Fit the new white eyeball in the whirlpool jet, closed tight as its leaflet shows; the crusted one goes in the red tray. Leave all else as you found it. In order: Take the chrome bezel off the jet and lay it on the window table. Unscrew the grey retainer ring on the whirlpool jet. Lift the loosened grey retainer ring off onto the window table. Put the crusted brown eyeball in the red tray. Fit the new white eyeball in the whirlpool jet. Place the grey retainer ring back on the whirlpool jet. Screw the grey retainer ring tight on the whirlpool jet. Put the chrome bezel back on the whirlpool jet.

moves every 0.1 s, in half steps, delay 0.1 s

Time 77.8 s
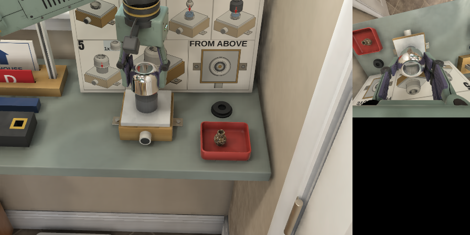C546 R488640408500600500402500520057e410598367

R500500500
R499508501
R500524500
R500534500
R500538500
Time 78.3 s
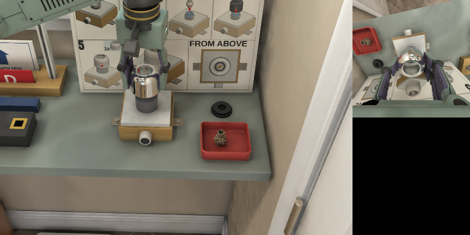C546 R488642408500600500402500521057e409599368

R500538500
R500536500
R500532500
R501524501
R500516500
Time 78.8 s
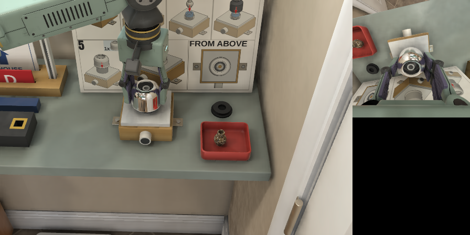C546 R488652408500600500402500520057e407604369

R500514500
R500510500
hold
R500510500
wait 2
R500504500
R500500500
R500498500
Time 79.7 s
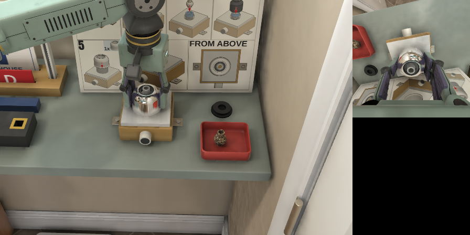C546 R488654408500600500402500520057e407605369

R500496500
hold
hold
R500496500500500500523
hold
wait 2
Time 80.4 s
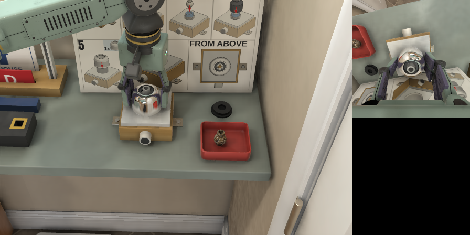C546 R488653408500600500402500520066e407605369

hold
hold
R500490500
R500472500
R499448499
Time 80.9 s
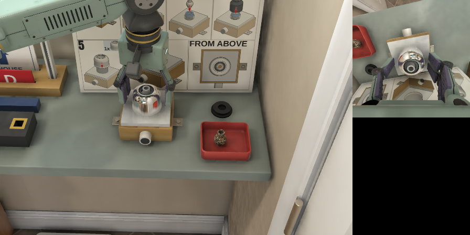C546 R488651408500600500402500520080e408603369

R500426497
R498416486
R494416467
R488430449
R485446437
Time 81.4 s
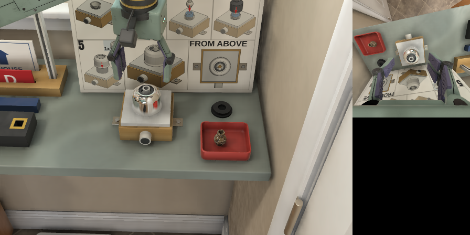C546 R487631403500600501402500520080e408595366

R486460442
R490472454
R494486473
hold
hold
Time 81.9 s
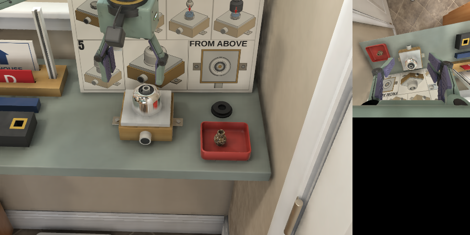C546 R484623390500600501402500520080e403589363

hold
hold
hold
hold
hold
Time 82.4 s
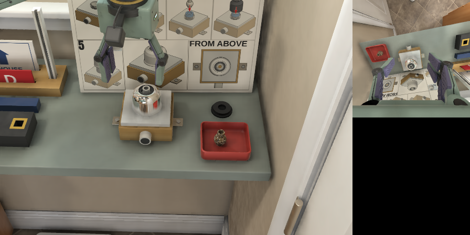C546 R484623391500600500402500520080e403589363

hold
hold
hold
hold
hold
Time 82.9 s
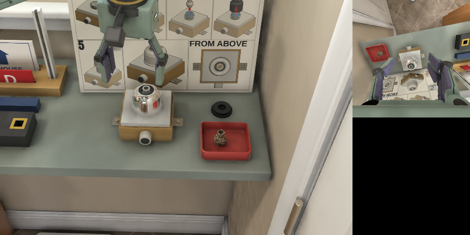C546 R484623391500600500402500520080e403589363

done
